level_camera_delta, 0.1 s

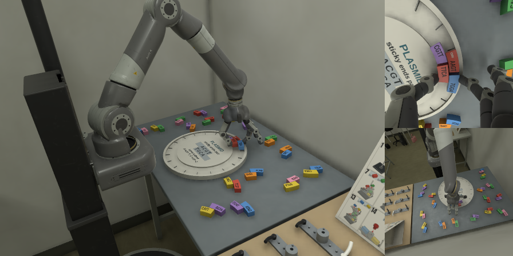R 139 670 1117, 2 100 0, 99 -2 12, 44, tips 0 -35 176, 30 96 176, 0 32 178, -30 96 176. Base. Camera 720, -4 47 88, 100 9 0

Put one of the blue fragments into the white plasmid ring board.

R500505501500500500485t500510498i500500500m500486496r500500500
